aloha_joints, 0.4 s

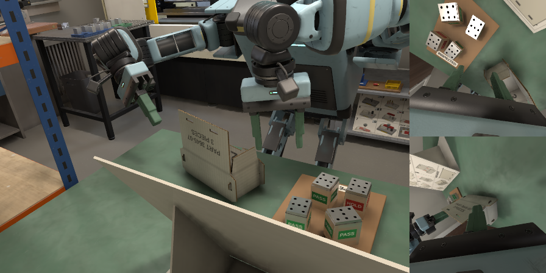R joints 114 39 -64 85 104 -71 57, 629 -123 142, 18 68 -71, -18 -68 -71, 0. L joints 148 22 -111 69 -66 92 -113, 612 170 144, -4 6 -100, 40 -91 -7, 62. Torso joints 298. Base. Camera 1111 377 445, -71 -53 -47, -56 82 -9
[2.579, 0.378, -1.933, 1.211, -1.153, 1.602, -1.970, 0.56, 1.984, 0.677, -1.110, 1.477, 1.811, -1.232, 0.997, 0.00, 0.298, 0.000, 0.000, 0.000]

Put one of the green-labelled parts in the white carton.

[2.569, 0.360, -1.987, 1.097, -1.146, 1.638, -1.624, 0.56, 1.984, 0.677, -1.110, 1.477, 1.811, -1.232, 0.996, 0.01, 0.298, 0.000, 0.000, 0.000]
